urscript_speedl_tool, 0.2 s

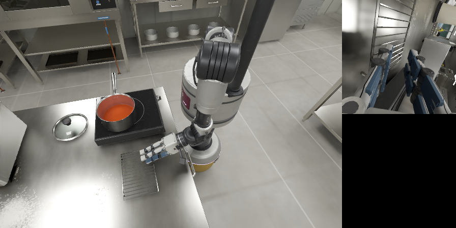R -105 697 337, -88 42 -22, -41 -91 -10, 28. Camera 1604, 0 77 63, 100 0 0

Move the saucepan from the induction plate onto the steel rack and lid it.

speedl(in_tool([0.070, -0.024, -0.071, 0.00, 0.00, 0.00]), a=5)
rq_move(195)
